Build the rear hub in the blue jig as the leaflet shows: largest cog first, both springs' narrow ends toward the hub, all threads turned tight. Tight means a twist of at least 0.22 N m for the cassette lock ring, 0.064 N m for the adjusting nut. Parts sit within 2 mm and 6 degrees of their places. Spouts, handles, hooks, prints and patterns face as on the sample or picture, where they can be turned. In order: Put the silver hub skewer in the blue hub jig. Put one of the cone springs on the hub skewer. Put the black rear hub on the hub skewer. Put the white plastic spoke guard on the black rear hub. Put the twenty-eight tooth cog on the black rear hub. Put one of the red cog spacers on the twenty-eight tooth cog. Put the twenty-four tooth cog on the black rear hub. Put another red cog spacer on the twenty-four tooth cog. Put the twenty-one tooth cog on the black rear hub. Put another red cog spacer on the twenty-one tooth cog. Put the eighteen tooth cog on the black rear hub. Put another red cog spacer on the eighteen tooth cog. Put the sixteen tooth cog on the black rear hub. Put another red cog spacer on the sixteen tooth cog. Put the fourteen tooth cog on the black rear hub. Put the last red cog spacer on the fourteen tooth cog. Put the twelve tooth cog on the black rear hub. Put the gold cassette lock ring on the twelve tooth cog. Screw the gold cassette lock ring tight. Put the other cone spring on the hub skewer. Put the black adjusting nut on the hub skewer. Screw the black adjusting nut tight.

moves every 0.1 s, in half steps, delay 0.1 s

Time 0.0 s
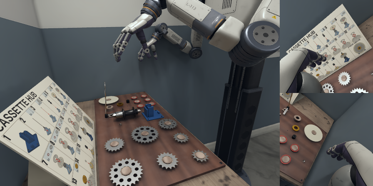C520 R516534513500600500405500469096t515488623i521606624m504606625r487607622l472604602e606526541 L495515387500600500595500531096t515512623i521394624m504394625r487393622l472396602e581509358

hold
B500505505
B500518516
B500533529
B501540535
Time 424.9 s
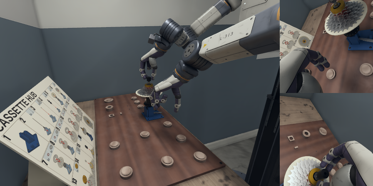C520 R510543421499600501423498564027t514524625i524566626m507566626r490541561l478540555e568502478 L524564378500600500584500446061t515492624i524415625m506415625r490460566l479461560e574487292

R503500503500394500500m500499500r500500502e512468605
R501498502500386500500t500501500m500497500r500500502l500500502
R498498501499386498500
R497498500497388500500r500500501l500500502e506444576
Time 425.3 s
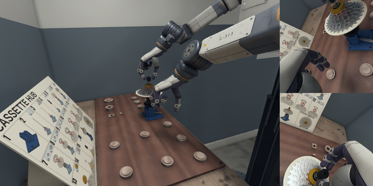C520 R510543421499600501400499500026t515526625i524567626m506568625r490540565l479539558e570495497 L524564378500600500584500446061t515492624i524415625m506415625r490460566l479461560e574487292

R497498500497394500500r500500501
R498498501497404500500
R498500501497412500500
R500500500497418500500
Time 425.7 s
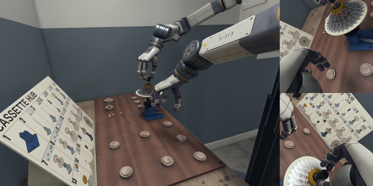C520 R510543421499600500426499433025t515527625i524567626m506567625r490540566l479539560e570484508 L524564378500600500584500446061t515492624i524415625m506415625r490460566l479461560e574487292

R497498500498422501500
R499498498498422501500
R500498497499420498500
R502500499499410498500
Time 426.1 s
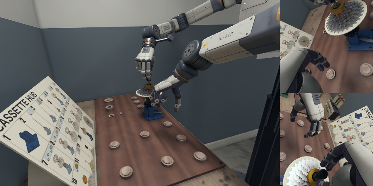C520 R510543421499600499472499404025t515527625i524567626m506567625r490540566l479539560e566480507 L524564378500600500584500446061t515492624i524415625m506415625r490460566l479461560e574487292

R499500498500400500500
R499500498498392501500
R499500498498390501500
R499500498500404500500
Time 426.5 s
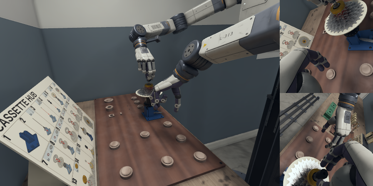C520 R510543421500600498538498407025t515527625i524567626m506567625r490540566l479539560e560481492 L524564378500600500584500446061t515492624i524415625m506415625r490460566l479461560e574487292

R500500500503424500500e473474402
R500498500503456500500
hold
hold
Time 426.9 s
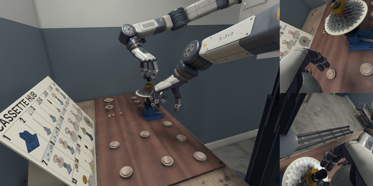C520 R510543421502600498579498439025t515527625i524567626m506567625r490540566l479539560e554477473 L524564378500600500584500446061t515492624i524415625m506415625r490460566l479461560e574487292

hold
hold
hold
R500502500t500506500i500494500m500495500
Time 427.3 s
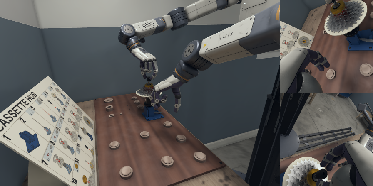C520 R510543421502600498580498440025t515527625i524567626m506567625r490540566l479539560e554477473 L524564378500600500584500446061t515492624i524415625m506415625r490460566l479461560e574487292

hold
Rt500506500i500494500m500495500
R498500501500504500500i500494500m500495500
R500500500500526500500t500500499i500499499m500495500
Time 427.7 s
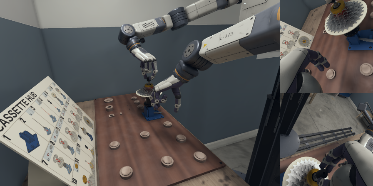C520 R510543421501600499580498440016t515531625i524562626m506562625r490540566l479539560e554477473 L524564378500600500584500446061t515492624i524415625m506415625r490460566l479461560e574487292

R500500500500554500500m500495500
R501500502500584500500m500495500e529518606
R501498502500602500500t501504499i499497499m500500499
R504498502498608501500t502508499i499495500m500499499r500501498l500501498
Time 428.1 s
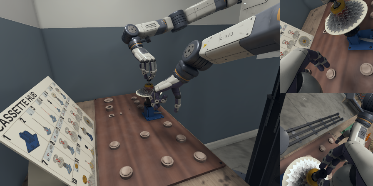C520 R510543421501600499556499417014t514530624i524561625m506557626r490540566l479539560e557480484 L524564378500600500584500446061t515492624i524415625m506415625r490460566l479461560e574487292

R503498500498606501500r500500497l501500497e542500600
R502498499498598501500m500498499r500500497l501500497
R500500497497586500500t501505499i499495498r500500497l501500497
R500500497498578501500r500500497
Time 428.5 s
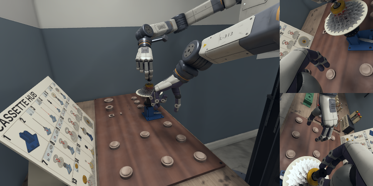C520 R510543421500600499487499401011t514532624i524560626m506557625r490540563l479539557e565480504 L524564378500600500584500446061t515492624i524415625m506415625r490460566l479461560e574487292

R502500499500574500500t502506498l500501498
R502500499500576500500m500499500r500501498e519526510
R502500499499582498500
R500500500500594500500
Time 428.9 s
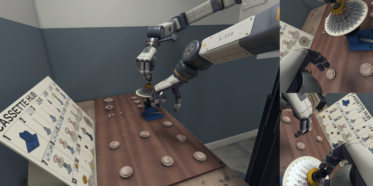C520 R510543421499600499439499421011t513532624i524560625m506556625r490540560l479540555e568480509 L524564378500600500584500446061t515492624i524415625m506415625r490460566l479461560e574487292

R499500498500604500500
R499500498501612502500
R499500498501616502500
R500500497502616499500e488548401
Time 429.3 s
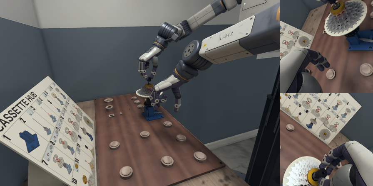C520 R510543421499600499403499478011t513532624i524560626m506556625r490541560l479540554e571492503 L524564378500600500584500446061t515492624i524415625m506415625r490460566l479461560e574487292

R503502497502614499500e480528395
R502500499502602499500m500501500r499501499l500501499
R502500499502586499500
R502502499503556497500
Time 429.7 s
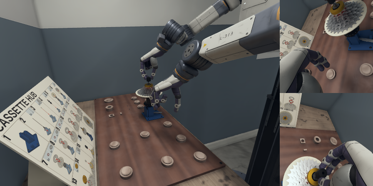C520 R510543421498600500414499551011t513532624i524560626m506556625r490541560l479540554e568499484 L524564378500600500584500446061t515492624i524415625m506415625r490460566l479461560e574487292

R502502499503526497500
hold
R501500502
hold
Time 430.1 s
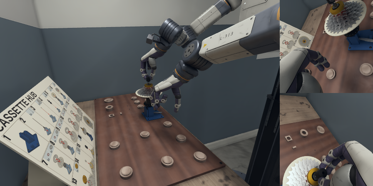C520 R510543421499600501430499571011t514532624i524560626m506557625r490542559l478541553e568501476 L524564378500600500584500446061t515492624i524415625m506415625r490460566l479461560e574487292

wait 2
Rt502504499i499496499
Rt500501500i500499500
Rt500498500i500502500m500502500
R500500500500496500500t500496500i500504500m500504500
R499500498500474500500t501494500i500506500m500509500r500500501l500500501e496490529
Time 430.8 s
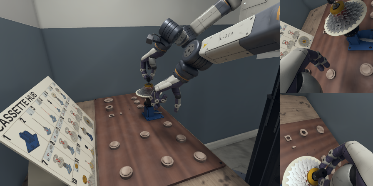C520 R510543421499600501430499571013t513531624i524561626m506557625r490542559l478541553e568501476 L524564378500600500584500446061t515492624i524415625m506415625r490460566l479461560e574487292

R500500500500446500500t501496500m500509500r500498503
R500500503500416500500t501499500m500507500r500499505l500500503
R501500504500398500500m500502500r500499505l501498503e512468602
R500498503497388500500r500500502l501498503
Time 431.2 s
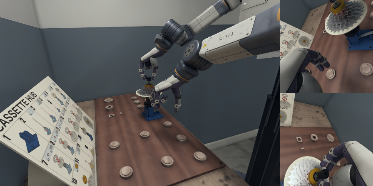C520 R510543421499600501410498544026t514527624i524567626m506567625r490540562l478541555e568498486 L524564378500600500584500446061t515492624i524415625m506415625r490460566l479461560e574487292

R501498502497384500500t501500500i500499499r500500502l501499503
R500500500497386500500e508446582
R499500498500390500500
R497500500500400500500l500500501
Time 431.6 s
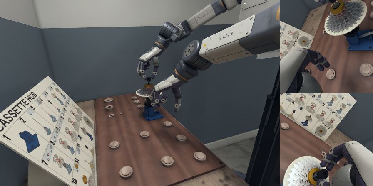C520 R510543421499600500405499468024t515527624i524566625m506567625r490540565l479539559e570489504 L524564378500600500584500446061t515492624i524415625m506415625r490460566l479461560e574487292

R497498500497410500500
R498498501497420500500
R498500501497424500500
R500500500497426500500
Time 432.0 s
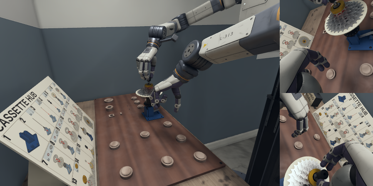C520 R510543421499600500444499417025t515527624i524566625m506567625r490540566l478539560e567479509 L524564378500600500584500446061t515492624i524415625m506415625r490460566l479461560e574487292

R499498498497422500500
R500500497500416500500
R500500497500404500500
R499500498500394500500
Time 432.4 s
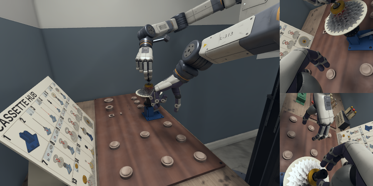C520 R510543421500600499494499400025t515527624i524566625m506567625r490540566l478539560e564480503 L524564378500600500584500446061t515492624i524415625m506415625r490460566l479461560e574487292

R499500498500388500500e454486385
R499500498500394500500
R499498498500412500500
R500500500500438500500
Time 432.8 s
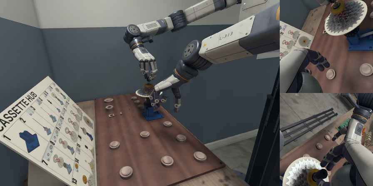C520 R510543421501600498562498422025t515527624i524566625m506567625r490540566l478539560e556478483 L524564378500600500584500446061t515492624i524415625m506415625r490460566l479461560e574487292

R500500503501470502500
hold
hold
hold
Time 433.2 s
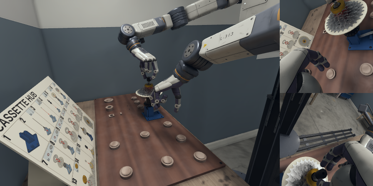C520 R510543421501600498581498442025t515527624i524566625m506567625r490540566l478539560e554477472 L524564378500600500584500446061t515492624i524415625m506415625r490460566l479461560e574487292

hold
hold
Rt500504500i500497500m500496500
hold
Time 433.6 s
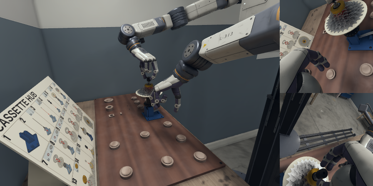C520 R510543421501600498581498442025t515527624i524566625m506567625r490540566l478539560e554477472 L524564378500600500584500446061t515492624i524415625m506415625r490460566l479461560e574487292

Rt500504500i500496500m500496500
R500500500500504500500t500503500i500496500m500496500
R500500500500526500500t500503500m500496500
R500500500500554500500t500501500m500496500
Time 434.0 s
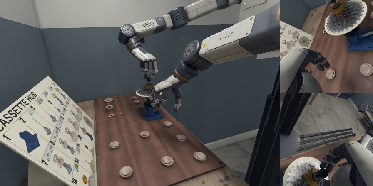C520 R510543421501600498581498441016t515531624i524562625m506562625r490540566l478539560e554477473 L524564378500600500584500446061t515492624i524415625m506415625r490460566l479461560e574487292

R501500502500582500500t500499500i499501500m500496500e526514603
R501500502500602500500m500496500
R503500500500612500500t500502500i499499500m500501500
R503500500497610500500t501508498i500497499m500500499r500500499l501500498e541498602
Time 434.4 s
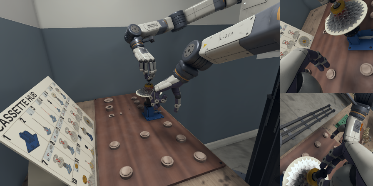C520 R510543421500600499542499409015t515530624i524562625m506558625r490540566l478539560e559479490 L524564378500600500584500446061t515492624i524415625m506415625r490460566l479461560e574486292

R502500499497598500500r500500497
R502500499498586501500m500497499l501500497
R500500497500578500500t502505499i499497500r500500497e517490536
R502500499500574500500r500500497l500500498
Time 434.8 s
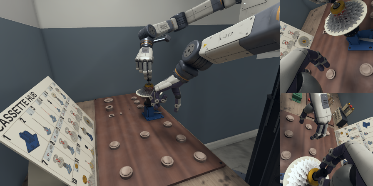C520 R510543421500600499474499403013t514533624i524561625m506560625r490540563l479539557e565477506 L524564378500600500584500446061t515492624i524415625m506415625r490460566l479461560e574487292

R502500499500576500500l500500498
R502500499500578500500
R500500500500586500500i500497499r500501498l500501498
R499500498500598500500
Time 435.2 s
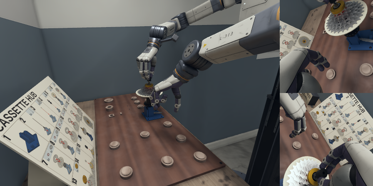C520 R510543421499600499430499429013t514532624i523561626m506559625r490540561l479540555e568479509 L524564378500600500584500446061t515492624i524415625m506415625r490460566l479461560e574487292

R499500498500608500500
R500500497501614502500
R500500497503618500500e486550408
R500502497502618499500
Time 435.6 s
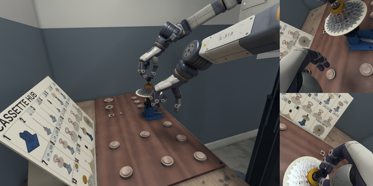C520 R510543421499600499400499492013t514532624i524561625m506559625r490541559l478541554e569491500 L524564378500600500584500446061t515492624i524415625m506415625r490460566l479461560e574487292

R500502497502608499500
R502502499502592499500e490522407
R502500499503564497500
R501500502503532497500
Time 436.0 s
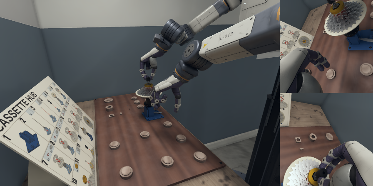C520 R510543421498600500420499561013t514532624i524561625m506559625r490541559l478541554e567498481 L524564378500600500584500446061t515492624i524415625m506415625r490460566l479461560e574487292

Rt502505499r500501500
Rt502504499i499498499m500499499
Rr500500501l501500501
hold
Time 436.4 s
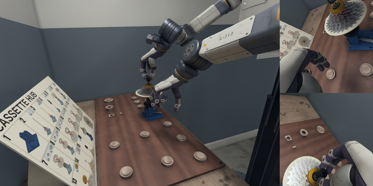C520 R510543421499600501430499571013t515532624i524561625m506559625r490542559l478541554e566499477 L524564378500600500584500446061t515492624i524415625m506415625r490460566l479461560e574487292

Rt501503500l500500501
Rt500501500i500499500m500499500r500500499l500500499
Rt500499500i500501500m500501500
Rt500497500i500503500m500503500
R500500500500496500500t500495500i500505500m500505500
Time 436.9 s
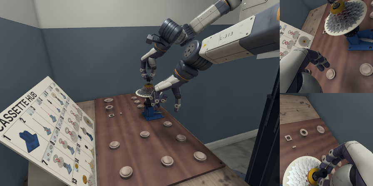C520 R510543421499600501430499571015t514531625i523562625m506560625r490541559l478540553e566499477 L524564378500600500584500446061t515492624i524415625m506415625r490460566l479461560e574487292

R499500498500474500500
R500500500500444500500t500498500i500502500m500504500r500500502l500500501
R501500502500416500500l500500503
R501500504498394501500e512466605
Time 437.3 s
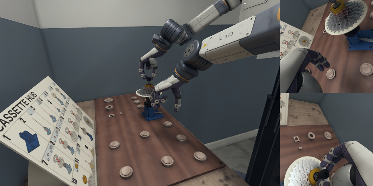C520 R510543420499600501414499551024t514527625i523566625m506565625r490541560l478540554e566498482 L524564378500600500584500446061t515492624i524415625m506415625r490460566l479461560e574487292

R501500504498386501500r500500502l500500503
R500498503500384500500t501500500r500500502
R500498500499388498500r500500502l500500502e507444577
R499498498497392500500r500500502
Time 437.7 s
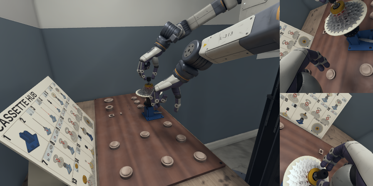C520 R510543421499600501403499476024t515527625i523566625m506566625r490541563l478540557e569490501 L524564378500600500584500446061t515492624i524415625m506415625r490460566l479461560e574487292

R497500500497400500500r500500502
R497500500497412500500l501499501
R498498501497422500500r500499501
R498498501497428500500r500499501
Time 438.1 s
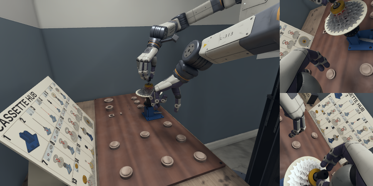C520 R510544421499600499438499421024t515527625i523566625m506566625r490541565l478540559e568479509 L524564378500600500584500446061t515492624i524415625m506415625r490460566l479461560e574487292

R499500498500426500500r500499501
R499500498500422500500
R500500497499416498500
R502498499497404500500
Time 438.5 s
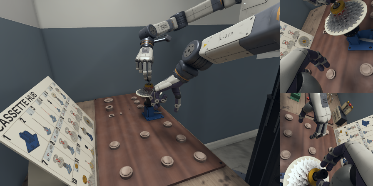C520 R510544421500600499486499401024t515527625i523566625m506566625r490540566l479539559e565477506 L524564378500600500584500446061t515492624i524415625m506415625r490460566l479461560e574487292

R500500497498392501500
R499500498498386501500e455490384
R499500498500392500500
R499500498501408502500
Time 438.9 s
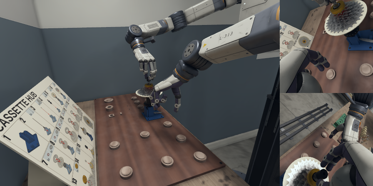C520 R510543421501600497556497417024t515527625i523566625m506566625r490540566l479539559e558479488 L524563378500600500584500446061t515492624i524415625m506415625r490460566l479461560e574487292

R500500500501432502500
R500500503503466500500
hold
hold
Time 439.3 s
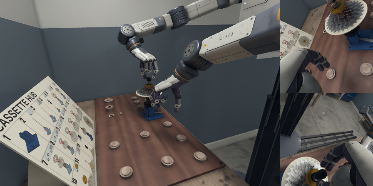C520 R510543421502600498583498445024t515527625i523566625m506566625r490540566l479539559e554476471 L524564378500600500584500446061t515492624i524415625m506415625r490460566l479461560e574487292

R498500501
Rt500506500i500496500m500496500
hold
Ri500495500m500496500
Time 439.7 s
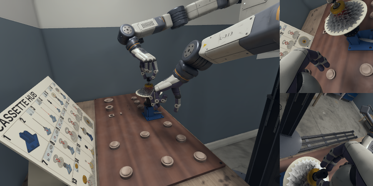C520 R510543421502600499583498445020t515529625i523564625m506564625r490540566l479539559e554476470 L524564378500600500584500446061t515492624i524415625m506415625r490460566l479461560e574487292

Rt500505500i500495500m500496500
R500500500500502500500t500500499i500495500m500496501
R500500500500522500500i500501500m500496501
R500500500500548500500t500500499i500501499m500495500
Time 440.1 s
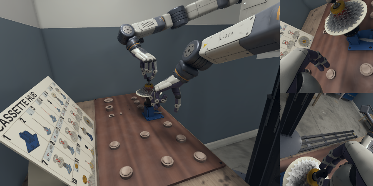C520 R510543421501600499582498443014t515531625i524560626m506559626r490540566l479539559e554476470 L524564378500600500584500446061t515492624i524415625m506415625r490460566l479461560e574487292

R500500503500576500500t500501500m500494500e521512603
R503500503500596500500t500504499i500496499m500498498
R503500503500606500500t501507499i499495500m500498498r500500498l500500498
R503498500498606501500r500500497e542500606
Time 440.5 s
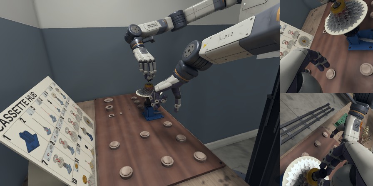C520 R510544421501600499540499409013t514531624i524561625m506556625r490540566l479539559e557478488 L524564378500600500584500446061t515492624i524415625m506415625r490460566l479461560e574487292

R502498499498600501500l500500497
R502500499498592501500i499495498r500500497
R502500499497580500500r500500497l501501498
R502500499498572501500
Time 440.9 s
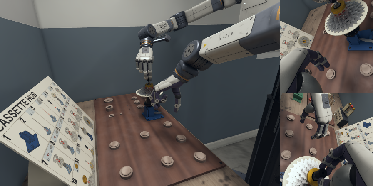C520 R510543421499600499475499403012t514531625i524560626m506556625r490540562l479539556e564477505 L524564378500600500584500446061t515492624i524415625m506415625r490460566l479461560e574487292

R502500499500570500500m500499500r500501498l500501498e513502518
R502500499500572500500t502505499i500496499
R502500499499580498500t502506498
R500500500500590500500r499501499
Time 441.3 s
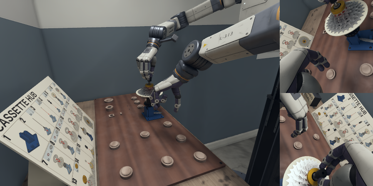C520 R510543421499600499432499426012t514531625i524560626m506556625r491541560l479541554e567477509 L524564378500600500584500446061t515492624i524415625m506415625r490460566l479461560e574487292

R499500498500600500500
R499500498501606502500i499495499
R499500498500610500500
R502500499502610499500e487548412
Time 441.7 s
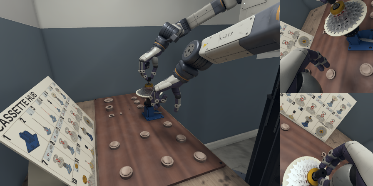C520 R510543421498600499401498486012t514531624i524560626m506556625r490541559l478541554e569488503 L524564378500600500584500446061t515492624i524415625m506415625r490460566l479461560e574487292

R502502499502610499500e478530401
R502502499503610497500
R502500499503596497500e485518403
R502502499503578497500
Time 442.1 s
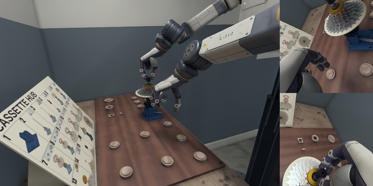C520 R510543421499600500418499557012t514531624i524560626m506556625r490541559l478541554e566496486 L524564378500600500584500446061t515492624i524415625m506415625r490460566l479461560e574487292

R502502499502548499500t503506499
R503502500502522499500
Rt503505499m500500499
Rt503504499i499496499
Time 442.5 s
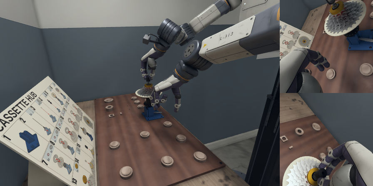C520 R510544421499600501438499578012t515531624i524560626m506556625r490541559l478541554e565498475 L524564378500600500584500446061t515492624i524415625m506415625r490460566l479461560e574487292

Rr500500501l501500501
hold
Rt501503499i499498499
R499500498t500501500i500499500r500500499l500500499
Rt500498500i500502500m500502500
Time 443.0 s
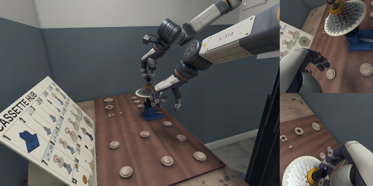C520 R510544421499600501438499578013t515531624i524561626m506556624r490541560l479541554e565498474 L524564378500600500584500446061t515492624i524415625m506415625r490460566l479461560e574487292

Rt500496500i500504500m500504500
R500500500500490500500t500494500i500507499m500509500r500500501l500500501
R500500500500466500500t500497500m500510501r500500503
R500500503500436500500i500503500m500509501r500500504
R500500503500408500500t500501500i499500500m500504501l500500502e504472593
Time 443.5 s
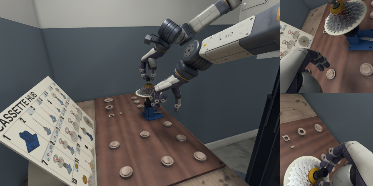C520 R510544420499600501430499572025t514526624i524567625m506564625r490541560l478541554e565497477 L524564378500600500584500446061t515492624i524415625m506415625r490460566l479461560e574487292

R501500504500392500500m500500501r500500502
R501498504500386500500m500498500r500500502e513454606
R500498503499384498500r500500502l500500502
R497498500499384498500r500500502
